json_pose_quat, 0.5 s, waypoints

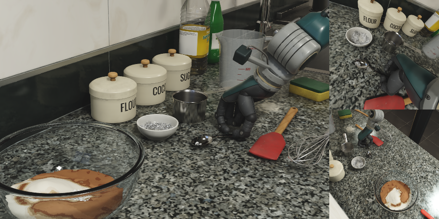R 427 -488 0, 19 20 -96, 30 -94 -14, 7, tips 18 31 107, 18 63 108, 6 43 74, -10 40 66, -22 39 59. Camera 747 263 391, -21 -90 -38, -98 22 2
{"arm": {"position": [0.427, -0.488, 0.000], "rotation": [0.088, -0.980, -0.144, -0.108], "gripper": 0.007, "thumb": [0.018, 0.031, 0.107], "index": [0.018, 0.063, 0.108], "middle": [0.006, 0.043, 0.074], "ring": [-0.010, 0.040, 0.066], "little": [-0.022, 0.039, 0.059]}}

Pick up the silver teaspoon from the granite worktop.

{"arm": {"position": [0.430, -0.489, 0.000], "rotation": [-0.045, -0.990, -0.135, -0.006], "thumb": [0.018, 0.031, 0.106], "index": [0.018, 0.062, 0.107], "middle": [0.006, 0.043, 0.075], "little": [-0.021, 0.039, 0.059]}}
